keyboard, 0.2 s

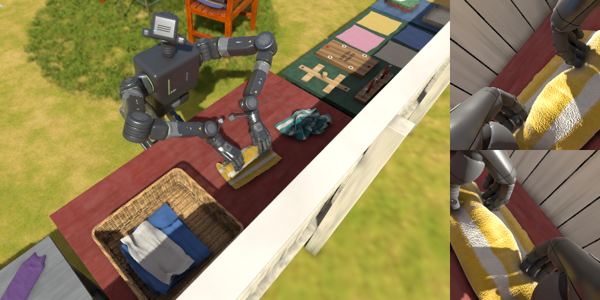R 59 1140 808, 10 99 -10, 91 -13 -40, 44, tips 15 17 125, 21 76 125, 4 76 125, -12 76 122, -27 80 110. L 180 1141 904, 11 99 -10, -43 13 89, 44, tips 15 -17 125, 21 -76 125, 4 -76 125, -13 -76 122, -27 -77 109. Base. Camera 1951, 1 79 61, 100 -2 0

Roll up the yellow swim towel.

R> l1 x8 thumb 0 3 0 index 0 -3 0 middle 0 -4 0 ring 0 -4 0 little 0 -2 0 L> x8 thumb 0 -2 0 index 0 3 0 middle 0 4 0 ring 0 5 0 little 0 4 0
